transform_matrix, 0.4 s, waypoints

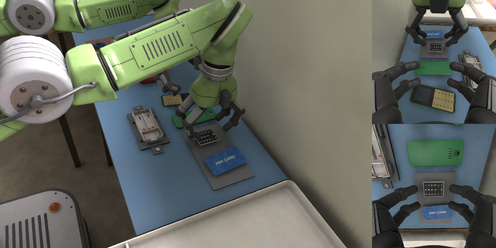R 585 -191 43, 0 0 -100, 100 0 0, 56, tips 19 -36 136, 18 35 136, -18 36 136, -18 -36 136. L 589 -76 64, 0 -80 -60, -100 0 1, 53, tips 18 35 134, 18 -34 134, -18 -34 134, -18 34 134. Base. Camera 332 -585 513, 32 63 -71, 92 -40 5
right matrix: 0.001 1.000 -0.001 0.585 1.000 -0.001 -0.001 -0.191 -0.001 -0.001 -1.000 0.043; gripper: 0.056; thumb: 0.019 -0.036 0.136; index: 0.018 0.035 0.136; middle: -0.018 0.036 0.136; ring: -0.018 -0.036 0.136
left matrix: 0.004 -1.000 -0.005 0.589 -0.603 0.002 -0.798 -0.076 0.798 0.006 -0.603 0.064; gripper: 0.053; thumb: 0.018 0.035 0.134; index: 0.018 -0.034 0.134; middle: -0.018 -0.034 0.134; ring: -0.018 0.034 0.134
base: 0.000 0.000 0.000

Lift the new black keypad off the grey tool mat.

right matrix: 0.000 1.000 0.000 0.585 1.000 0.000 -0.002 -0.190 -0.002 0.000 -1.000 0.011; gripper: 0.049; thumb: 0.019 -0.033 0.137; index: 0.018 0.030 0.135; middle: -0.018 0.030 0.135; ring: -0.018 -0.030 0.135
left matrix: 0.002 -1.000 -0.005 0.589 -0.603 0.002 -0.798 -0.077 0.798 0.005 -0.603 0.064; index: 0.018 -0.035 0.134; middle: -0.018 -0.035 0.135
